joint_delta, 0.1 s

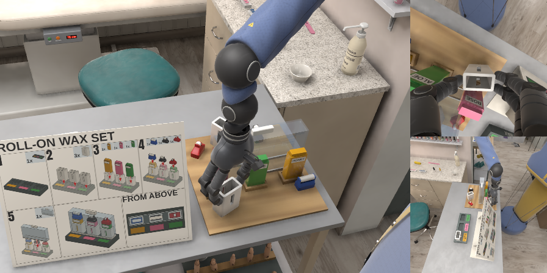R joints 93 27 -118 123 -65 -12 98, 558 -72 951, 0 1 -100, 9 100 1, 63, tips 0 -43 176, 15 42 178, -15 42 178. Torso joints 873. Base. Camera 119 511 1831, 48 -53 -70, -71 -71 5

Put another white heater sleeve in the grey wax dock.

R500501500501500499500483t500500501i500495500m500495500
